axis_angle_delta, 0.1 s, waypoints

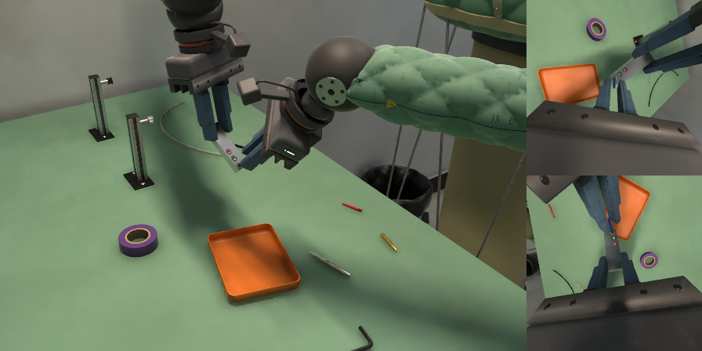R 748 -48 195, -4 16 -99, 97 26 0, 24. L 736 17 171, 17 -64 -75, -66 -64 39, 13. Camera 1158 562 563, -54 -66 -53, -77 64 -1

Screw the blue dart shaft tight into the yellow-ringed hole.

right position: 0.0 0.0 0.0; rotation: 0.50 0.67 0.55 0.3; gripper: 0.1
left position: 0.0 0.0 0.0; rotation: -0.18 0.64 0.75 29.5
